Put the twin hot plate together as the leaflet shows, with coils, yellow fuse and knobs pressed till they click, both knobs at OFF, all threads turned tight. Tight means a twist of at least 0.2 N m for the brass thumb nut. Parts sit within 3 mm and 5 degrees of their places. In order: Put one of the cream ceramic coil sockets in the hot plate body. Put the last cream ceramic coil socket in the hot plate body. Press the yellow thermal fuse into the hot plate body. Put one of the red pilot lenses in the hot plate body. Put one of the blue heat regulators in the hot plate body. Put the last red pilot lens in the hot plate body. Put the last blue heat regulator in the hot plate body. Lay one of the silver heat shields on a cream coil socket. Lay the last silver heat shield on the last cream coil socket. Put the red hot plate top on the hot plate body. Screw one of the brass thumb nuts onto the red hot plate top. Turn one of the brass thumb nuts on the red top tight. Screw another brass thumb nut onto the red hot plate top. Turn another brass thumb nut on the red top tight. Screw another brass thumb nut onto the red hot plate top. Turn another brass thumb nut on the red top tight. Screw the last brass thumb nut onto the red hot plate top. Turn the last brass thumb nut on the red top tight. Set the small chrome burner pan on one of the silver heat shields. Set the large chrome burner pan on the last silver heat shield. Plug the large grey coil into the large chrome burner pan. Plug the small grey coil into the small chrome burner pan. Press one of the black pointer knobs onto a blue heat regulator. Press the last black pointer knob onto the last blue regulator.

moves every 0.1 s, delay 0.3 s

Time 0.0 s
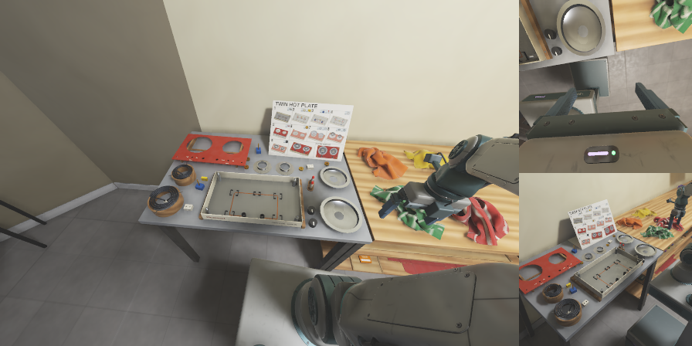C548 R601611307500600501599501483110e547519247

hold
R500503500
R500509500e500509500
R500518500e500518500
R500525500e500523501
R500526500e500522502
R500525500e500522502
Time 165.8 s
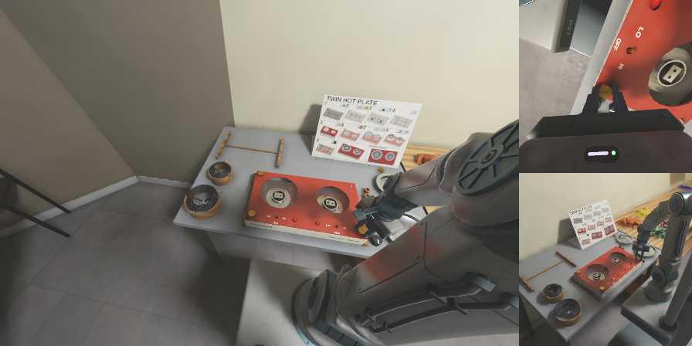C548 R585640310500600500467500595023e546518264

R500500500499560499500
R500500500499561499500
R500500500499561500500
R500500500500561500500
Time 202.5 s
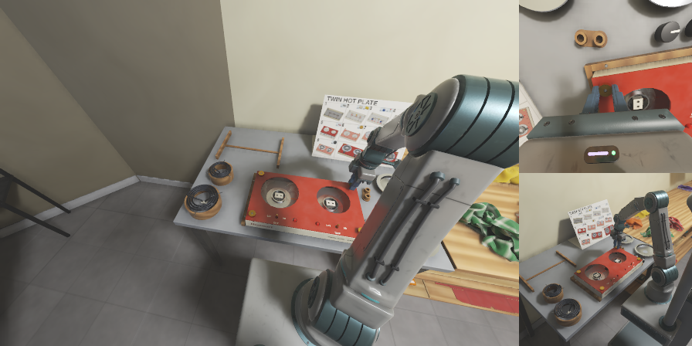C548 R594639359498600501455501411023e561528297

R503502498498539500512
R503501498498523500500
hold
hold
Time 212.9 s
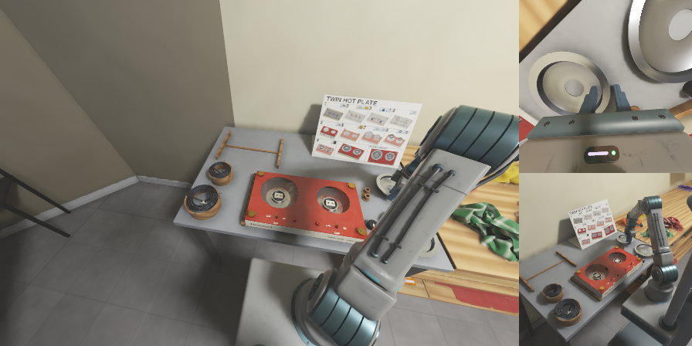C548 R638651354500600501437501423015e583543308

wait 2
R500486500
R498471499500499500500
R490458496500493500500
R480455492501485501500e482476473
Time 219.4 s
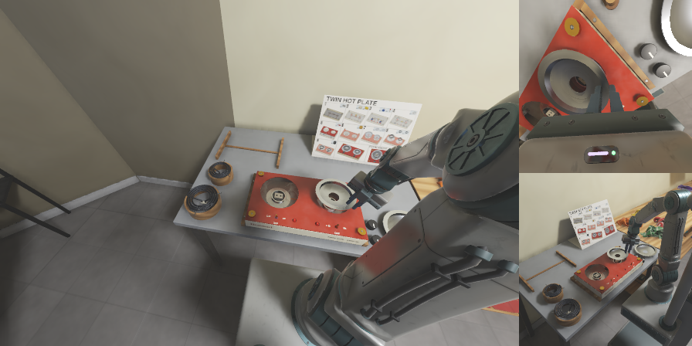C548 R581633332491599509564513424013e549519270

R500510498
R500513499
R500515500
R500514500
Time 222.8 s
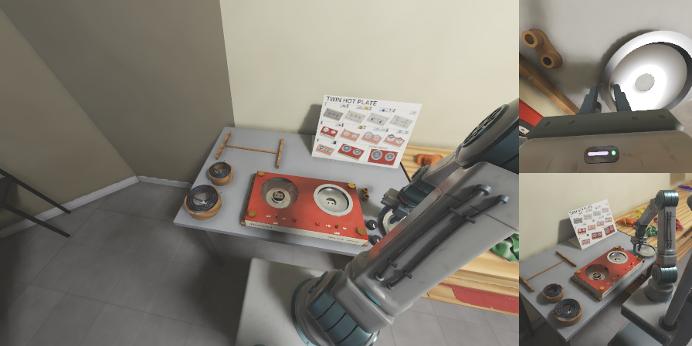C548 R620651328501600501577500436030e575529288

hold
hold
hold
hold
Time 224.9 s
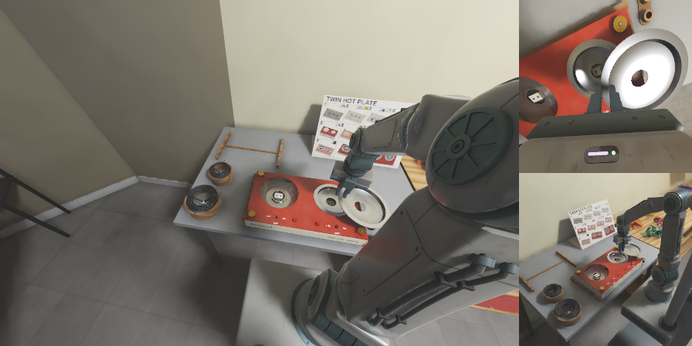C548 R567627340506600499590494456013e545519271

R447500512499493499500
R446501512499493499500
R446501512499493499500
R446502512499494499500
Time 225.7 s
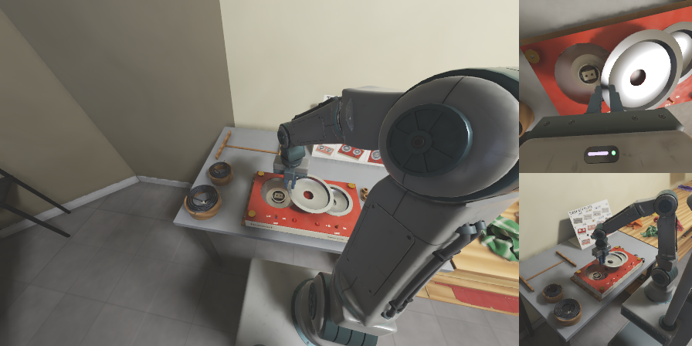C548 R523628351510599499596490473013e540522285

R466510507499496500500
R482507504500497500500
R494502501
hold
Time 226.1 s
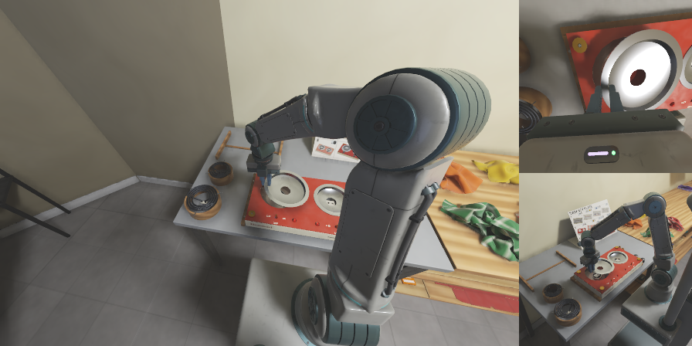C548 R503631355512599499598488482013e537526297

hold
R502502501500500495500
R502505501500500491500
R501510500
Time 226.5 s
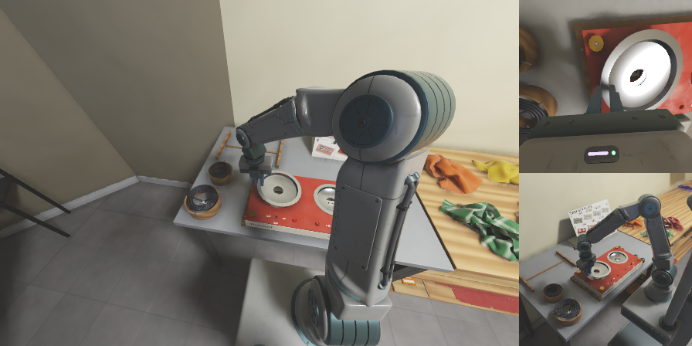C548 R500632356512599499598488484013e537526298

R501514499500500497500
R501515499
R500514500
R500510500
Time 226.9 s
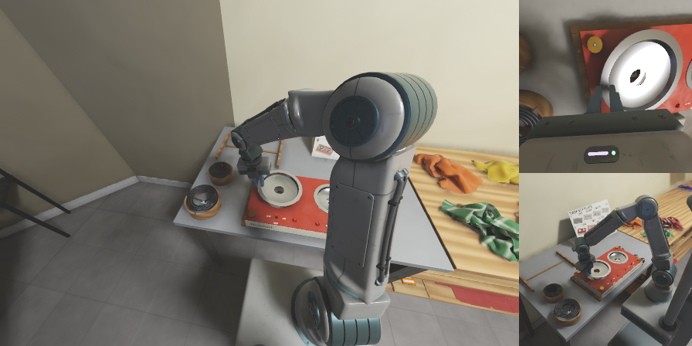C548 R500635356519598499597481483013e534528301

R501505500500500500510
hold
hold
hold
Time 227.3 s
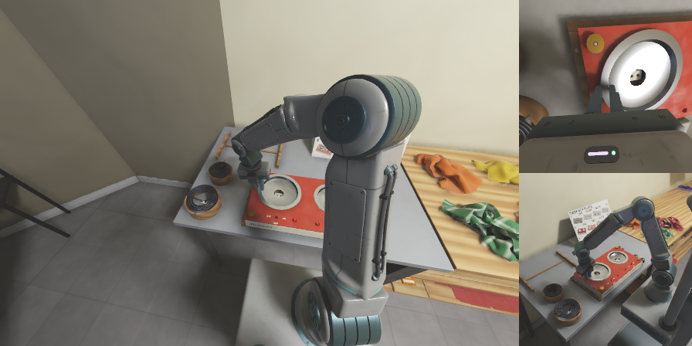C548 R500640356520598499597480483013e533530304

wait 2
R495492499501504501500
R488485498502509501500
R477486496503518502500
R467493495504526503492
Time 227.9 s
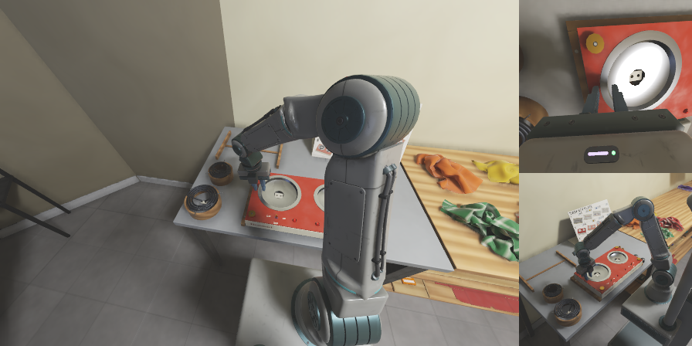C548 R500639356519598499596481482023e533529303

R461499495505530503500
R460500494505530503500
R460501493504530503500
R461500494504531504500
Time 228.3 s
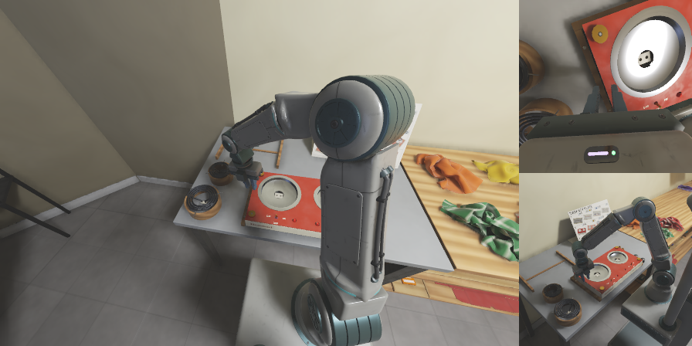C548 R488635354515599499586486451015e528529302

R461501494503531504500
R461501494503531503500e483506504
R461501494503531503500
R461502494503531504500
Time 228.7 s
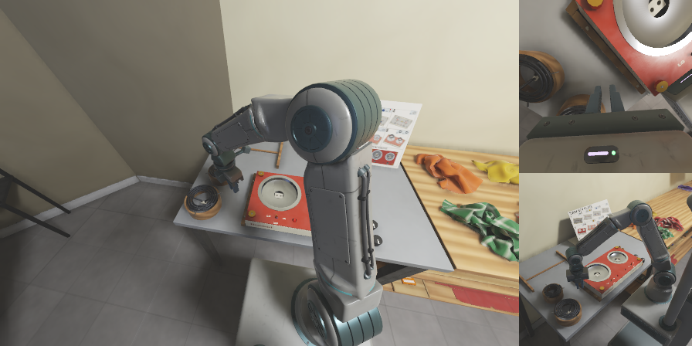C548 R471635352510600499558494419015e521531303

R461501494502531504500
R461501494501531504500
R464501495501529503500
R469501495501524503500
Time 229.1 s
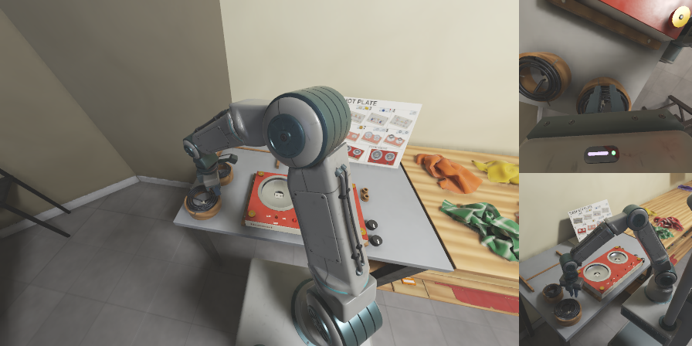C548 R455636349504600500518499402015e512534304

R481500497500515502500
R494500499500506501500
hold
hold
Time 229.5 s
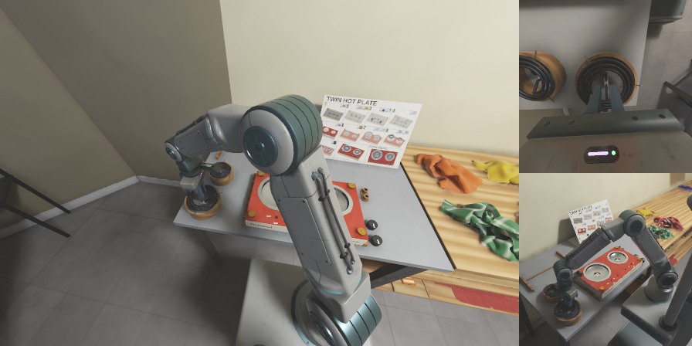C548 R443636348500600500484500401015e505537303

R499507500501499500500
R499515501
R500520500501500500500
R500520500
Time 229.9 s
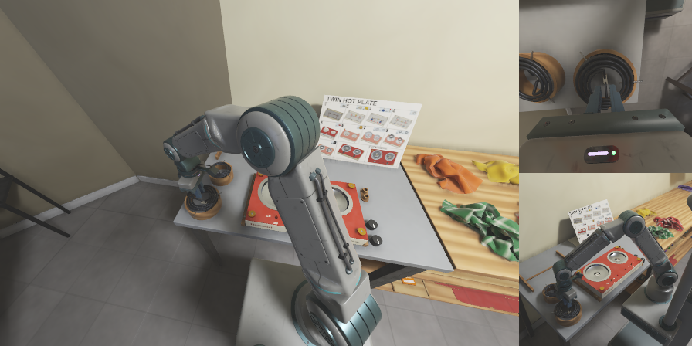C548 R443637348500600500483500401015e505537303

R500519499
R500518500
R500512500
R501506500e501503504
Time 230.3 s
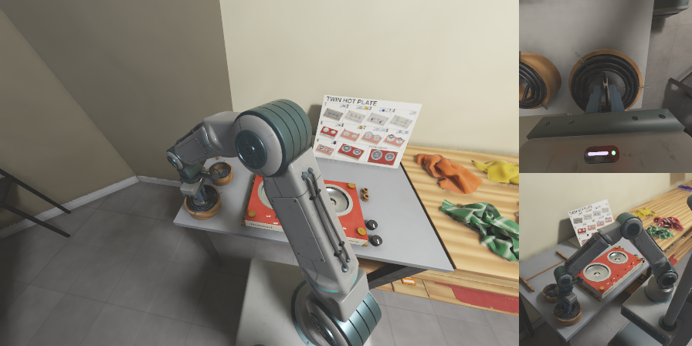C548 R442645348500600501483501401015e502540305

hold
hold
hold
R500500500500500500485
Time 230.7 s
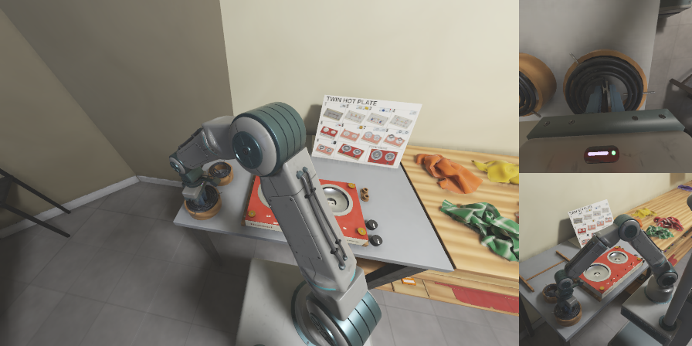C548 R442649348500600501483501401015e502541307

R500500500
hold
hold
hold
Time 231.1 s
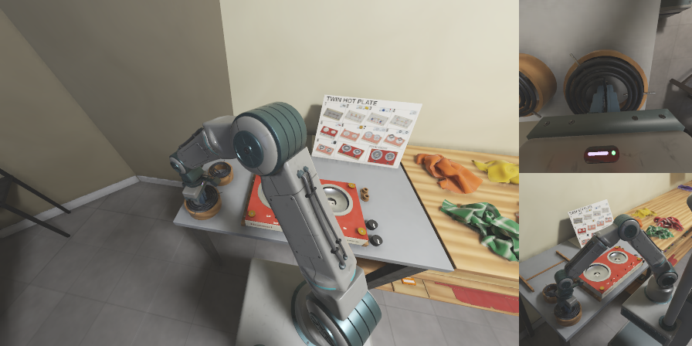C548 R442649348500600501483501401005e502541307

hold
R502487500
R506473500
R517463502
R530463503
R541470504
R548478504
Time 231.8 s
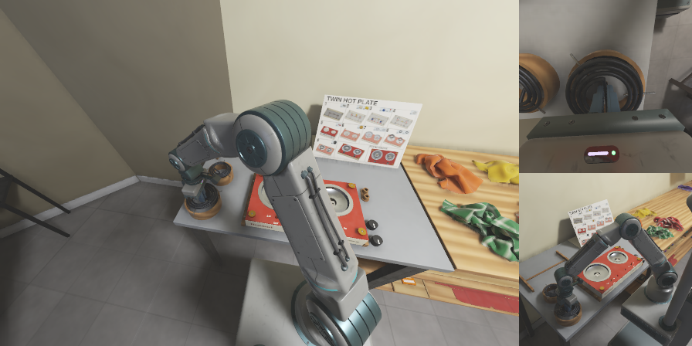C548 R444642348500600501483501401005e506537304

R551487505
R552491505
R553495504
R553497504
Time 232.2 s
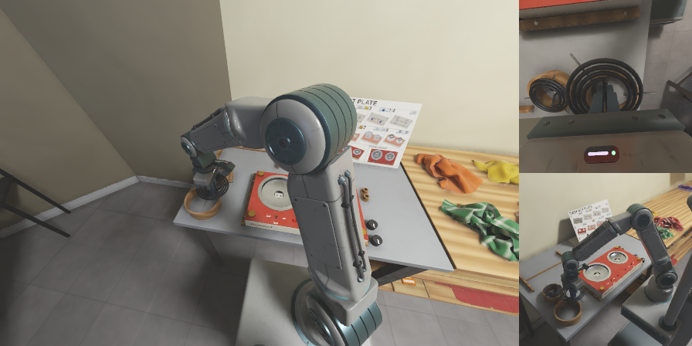C548 R461631349500600501483501401005e518529296

R553499505
R553499505
R553500505
R553502505
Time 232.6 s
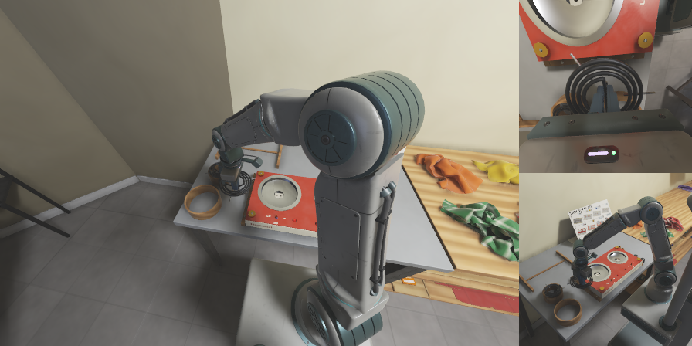C548 R483629351500600501483501401005e528524290

R552507505
R550511505500501500500
R540518503
R528522502
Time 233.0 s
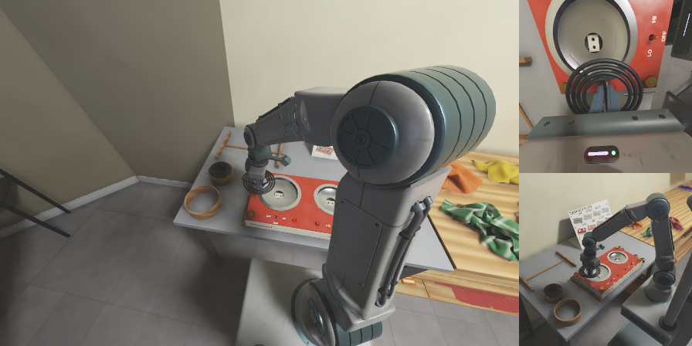C548 R504630353500600501483501401005e534522286

R514518501
R505509500
hold
hold
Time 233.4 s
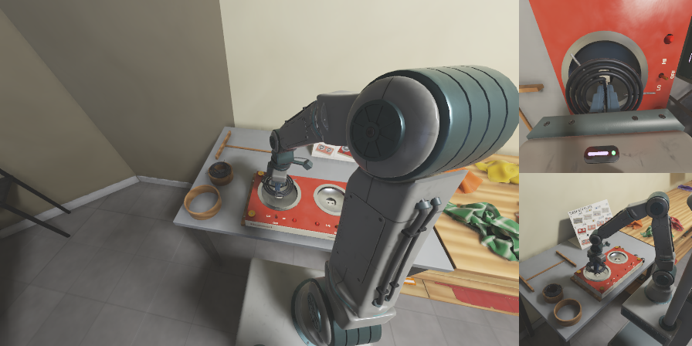C548 R519638354500600501482501402005e537523290

hold
R500503499500499500500
R500506499500498500500
R500509499
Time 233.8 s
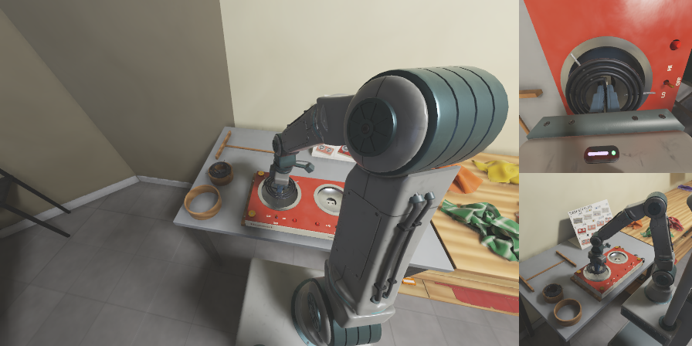C548 R520639354500600501482501402005e537523290

R500509500
R500506499
R500502500
hold
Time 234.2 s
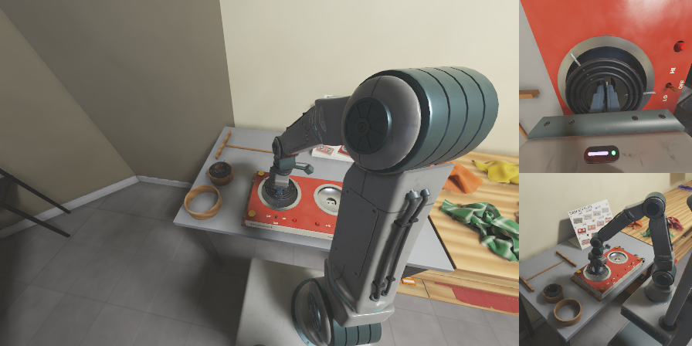C548 R520642354500600501484501401005e536524292

hold
R500503500
R500506500
R500508500
R500507500
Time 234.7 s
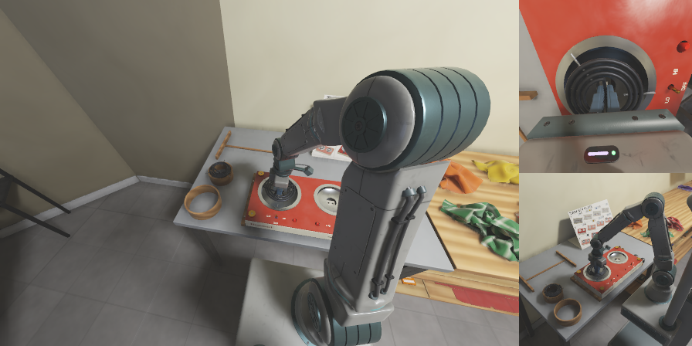C548 R520643354500600501484501401005e536524293

R499507499
R499511500
R499514500
R500516499
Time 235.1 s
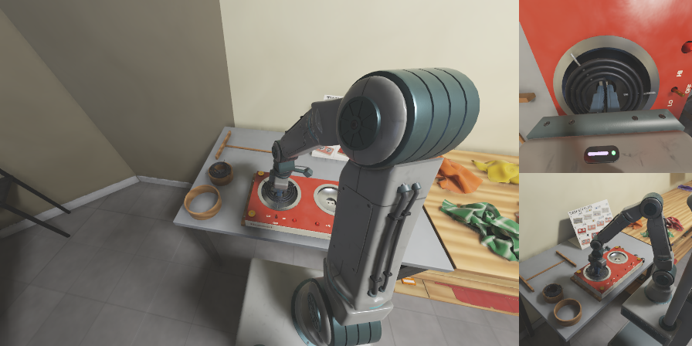C548 R520645354500600501484501401005e536525295

R500516499
hold
hold
hold
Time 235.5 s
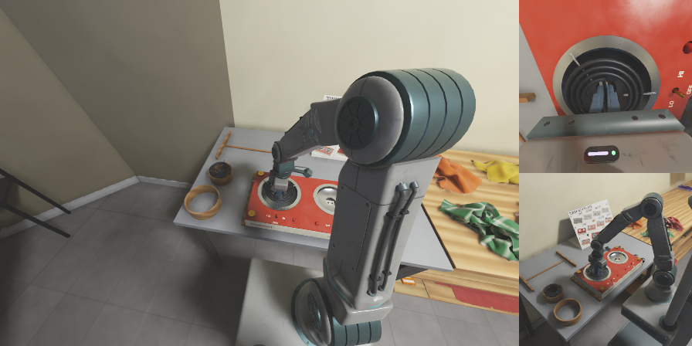C548 R520646354500600501484501401006e536525296

R499509499
R499505499
R499502499
R499499499
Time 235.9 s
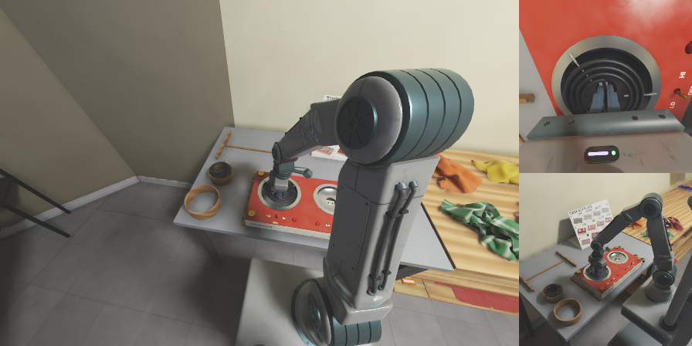C548 R520646354500600502484501401005e536525295

R499498499
hold
hold
R500499500500500500500
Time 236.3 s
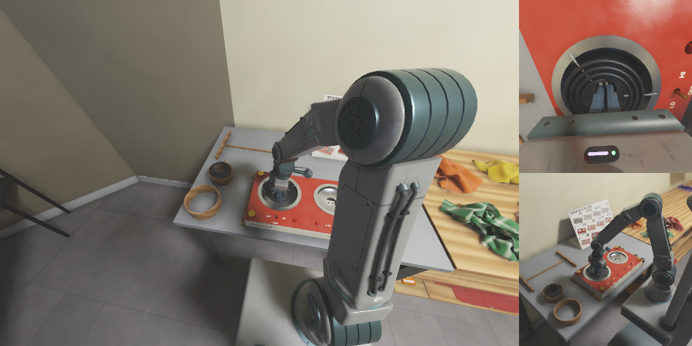C548 R520646354500600501484501401005e536525294

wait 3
R500500500500500500510
R500500500500500500507
hold
R500500499
hold
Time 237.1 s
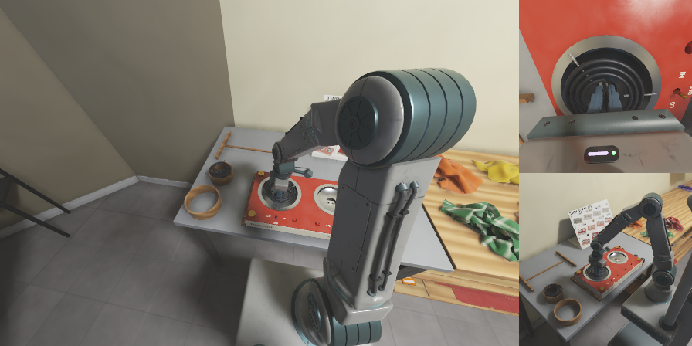C548 R520646354500600501484501401012e536525295

hold
hold
R500486500
R499471501
R498458501500500500500
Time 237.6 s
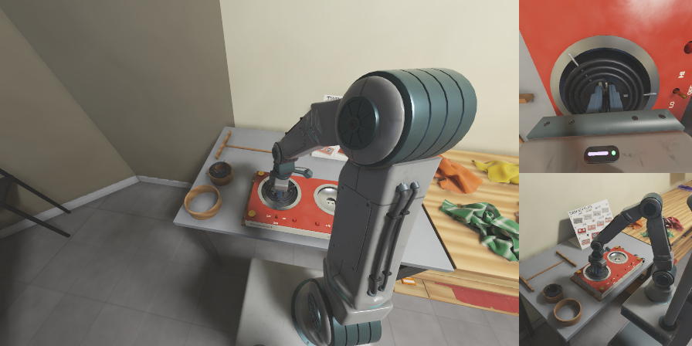C548 R520646354500600501484501401012e536525295

R495458503
R479473511
R463493519
R453505524
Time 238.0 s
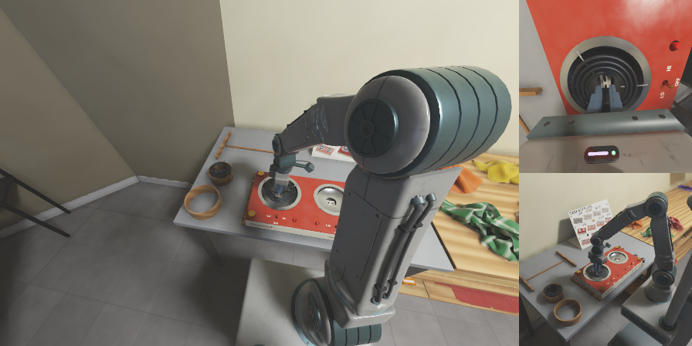C548 R519634354500600501484501401012e537522286

R452506524
R452505523
R452506524500501500500
R452506524
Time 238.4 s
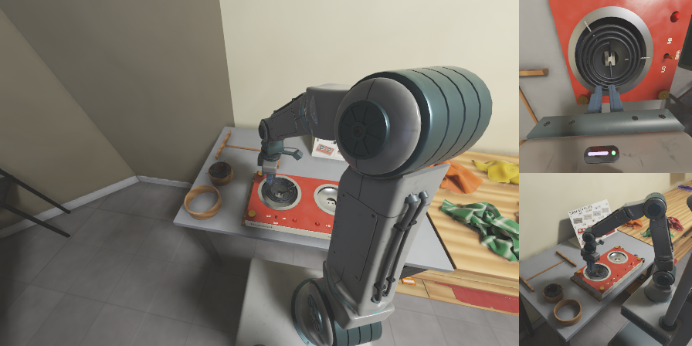C548 R505630361500600501484501401012e531526295

R453505524
R453505523500500501500
R453505524
R453505524
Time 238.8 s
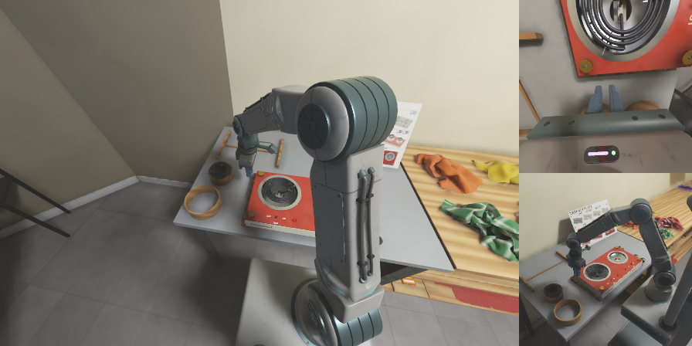C548 R485632371500600500483500401012e522533307

R454505523500501500500e475530525
R460505520
R468504517
R481502509
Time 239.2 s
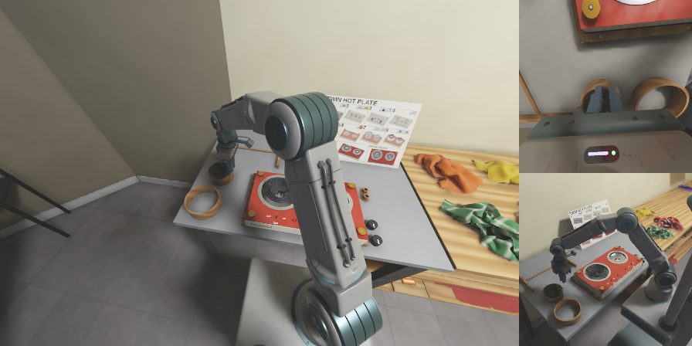C548 R465634381500600500483500401012e511544317

hold
hold
hold
hold
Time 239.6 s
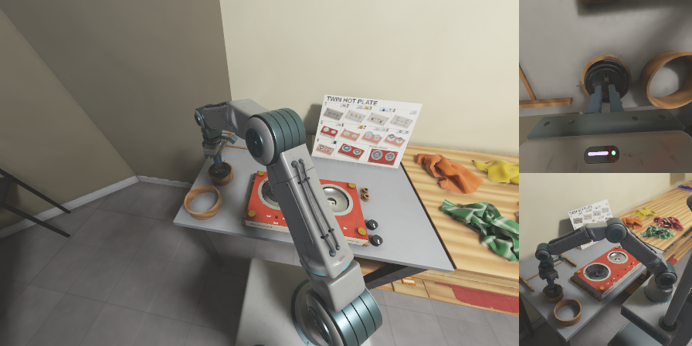C548 R454635387500600500483500402012e505551321

hold
R501507499501499500500
R502515498
R501520498
R501520499
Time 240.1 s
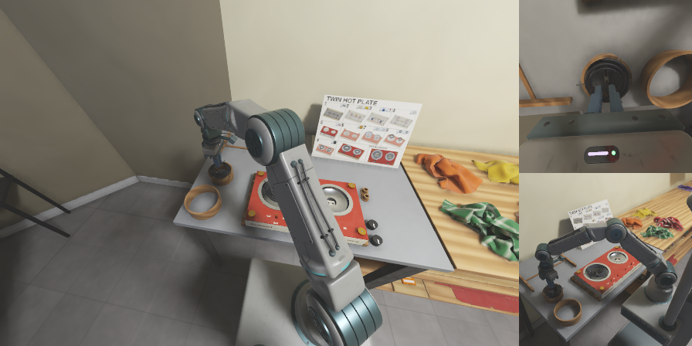C548 R454635387500600500483500402012e505551321

R500520500
R500519500
R500513500
R501507500
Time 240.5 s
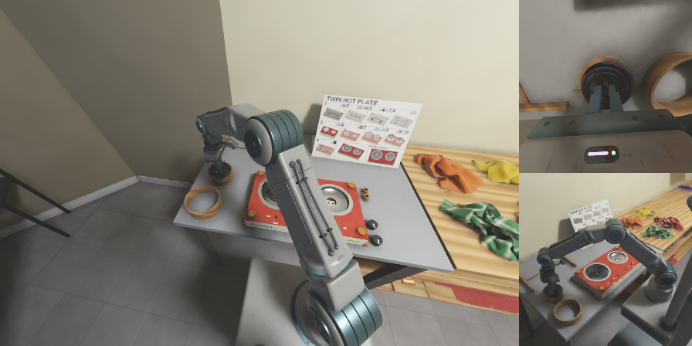C548 R455643386500600501483501401012e504553323

hold
hold
R500499500500500500488
hold
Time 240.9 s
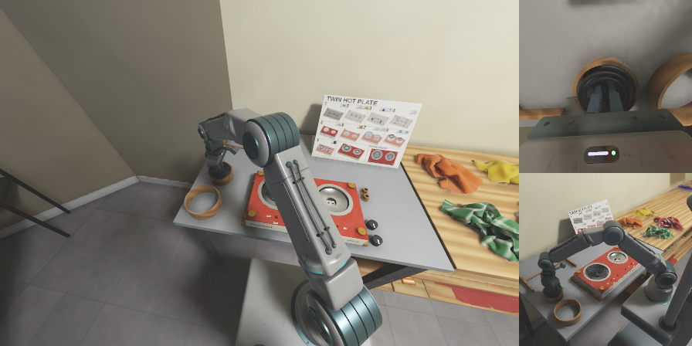C548 R455648387500600501483501401012e504554323

hold
R500500500
hold
hold
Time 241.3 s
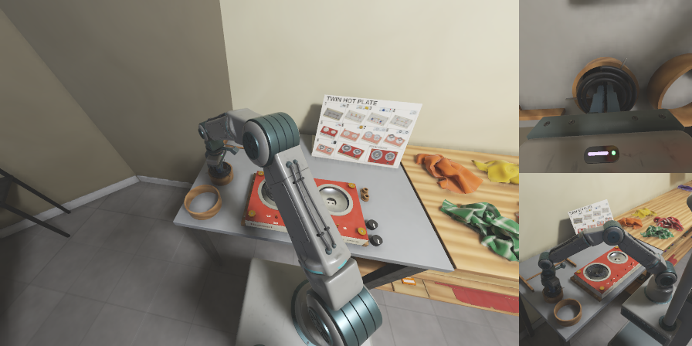C548 R455648387500600501483501401005e504554323

R501486500500499500500
R503471499500497500500
R513458496500490501500
R524457492500482500500
R535466488500474500500
